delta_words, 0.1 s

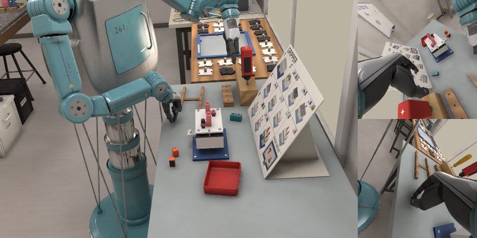R -89 777 1325, 0 100 0, 53 0 85, 2, tips 15 34 124, 16 59 125, 7 44 70. L 146 580 1407, 0 100 0, -14 0 99, 37, tips 15 -11 124, 15 -82 126, 6 -44 75. Base. Camera 1599, -4 51 86, 100 9 0

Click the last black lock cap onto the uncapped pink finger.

R right 6 up 22 near 5 ccw 1 close 2t500504499i500497499m500500500 L right 0 open 1t500500500i500500500m500500500 B500500500
